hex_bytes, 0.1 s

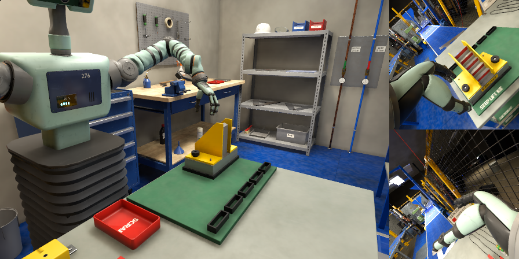R -286 -122 462, 100 7 2, 2 2 -100, 81, tips 13 -10 103, 18 89 104, 3 90 105. L 39 214 912, -11 99 -13, -75 1 66, 60, tips 13 -3 105, 17 -76 105, 3 -76 105. Base. Camera 401, 0 30 95, 100 0 0

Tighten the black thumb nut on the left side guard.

7FF8047FE80080080000080080080080080080080080080081C85479881A7F87A3420800800800800800800800800800800800800
